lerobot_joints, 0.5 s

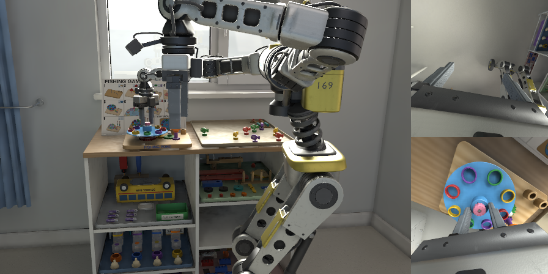R joints 82 39 -88 38 -91 83 37, 576 -417 859, 0 0 -100, -60 -80 0, 39. L joints 30 105 -16 108 107 -100 13, 309 466 1060, 0 0 -100, 0 -100 0, 110. Torso joints 386. Base. Camera 214 1172 1197, 6 -97 -24, -100 -6 1
{"right_j1.pos": 81.5, "right_j2.pos": 39.0, "right_j3.pos": -87.9, "right_j4.pos": 38.3, "right_j5.pos": -91.5, "right_j6.pos": 83.0, "right_j7.pos": 36.6, "right_grip.pos": 36, "left_j1.pos": 30.1, "left_j2.pos": 105.4, "left_j3.pos": -15.8, "left_j4.pos": 107.6, "left_j5.pos": 107.5, "left_j6.pos": -100.0, "left_j7.pos": 13.0, "left_grip.pos": 100, "t1.pos": 386.0, "forward.pos": 0.0, "left.pos": 0.0, "turn_left.pos": 0.0}

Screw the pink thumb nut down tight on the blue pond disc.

{"right_j1.pos": 81.5, "right_j2.pos": 39.0, "right_j3.pos": -87.9, "right_j4.pos": 38.7, "right_j5.pos": -91.9, "right_j6.pos": 83.0, "right_j7.pos": -25.8, "right_grip.pos": 36, "left_j1.pos": 30.1, "left_j2.pos": 105.4, "left_j3.pos": -15.8, "left_j4.pos": 107.6, "left_j5.pos": 107.5, "left_j6.pos": -100.0, "left_j7.pos": 13.0, "left_grip.pos": 100, "t1.pos": 386.0, "forward.pos": 0.0, "left.pos": 0.0, "turn_left.pos": 0.0}
